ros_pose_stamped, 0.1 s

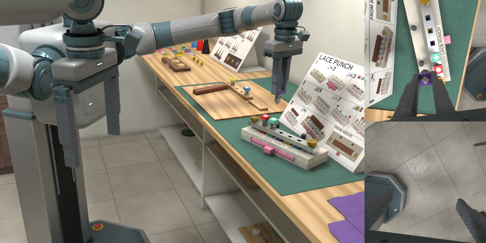R 400 -450 1072, 0 0 -100, 0 -100 0, 128. L 653 245 990, -1 1 -100, -59 -81 0, 23. Base. Camera 774 -987 1382, -32 86 -39, 94 35 0
right_pose: {position: {x: 0.3999, y: -0.4505, z: 1.0720}, orientation: {x: -1.000, y: 0.000, z: 0.001, w: 0.000}}
right_gripper: {position: 0.1280}
left_pose: {position: {x: 0.6528, y: 0.2452, z: 0.9904}, orientation: {x: -0.950, y: 0.311, z: 0.007, w: 0.001}}
left_gripper: {position: 0.0229}
base: {forward: 0.0000, left: 0.0000, turn_left: 0.000}

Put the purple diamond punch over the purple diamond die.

right_pose: {position: {x: 0.4000, y: -0.4508, z: 1.0718}, orientation: {x: -1.000, y: 0.000, z: 0.001, w: 0.001}}
left_pose: {position: {x: 0.6759, y: 0.1949, z: 0.9673}, orientation: {x: -0.956, y: 0.292, z: 0.003, w: 0.002}}
left_gripper: {position: 0.0000}
